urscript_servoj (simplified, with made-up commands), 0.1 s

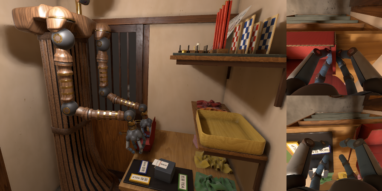R joints -11 -7 -6 95 0 -75 -28, 523 -97 922, 21 8 -98, 69 69 20, 56, tips 0 -38 179, 38 0 179, 0 38 179, -38 0 179. L joints -5 -7 5 85 0 -64 -45, 534 247 854, 24 0 -97, -69 71 -17, 10, tips 0 16 177, 14 -1 177, 1 -14 177, -15 2 177. Torso joints 725. Base. Camera 815 -1073 1624, -25 93 -26, 97 26 2
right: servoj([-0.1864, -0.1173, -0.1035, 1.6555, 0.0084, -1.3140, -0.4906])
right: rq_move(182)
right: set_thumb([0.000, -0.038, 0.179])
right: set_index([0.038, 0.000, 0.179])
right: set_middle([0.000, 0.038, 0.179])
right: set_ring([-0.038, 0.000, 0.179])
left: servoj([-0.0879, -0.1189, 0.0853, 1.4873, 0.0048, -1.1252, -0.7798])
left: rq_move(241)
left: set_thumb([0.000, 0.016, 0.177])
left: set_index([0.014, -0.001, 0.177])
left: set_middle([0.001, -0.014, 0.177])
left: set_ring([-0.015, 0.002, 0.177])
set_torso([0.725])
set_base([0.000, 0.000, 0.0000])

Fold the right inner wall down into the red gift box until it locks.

right: servoj([-0.1916, -0.1103, -0.1113, 1.6169, 0.0047, -1.2784, -0.4777])
right: rq_move(183)
right: set_thumb([0.000, -0.037, 0.179])
right: set_index([0.037, 0.000, 0.179])
right: set_middle([0.000, 0.037, 0.179])
left: servoj([-0.0876, -0.1187, 0.0857, 1.4871, 0.0061, -1.1252, -0.7804])
left: rq_move(255)
left: set_thumb([0.003, -0.005, 0.163])
left: set_index([-0.011, 0.016, 0.159])
left: set_middle([-0.015, 0.016, 0.155])
left: set_ring([0.011, -0.015, 0.159])
set_base([0.000, 0.000, 0.0004])
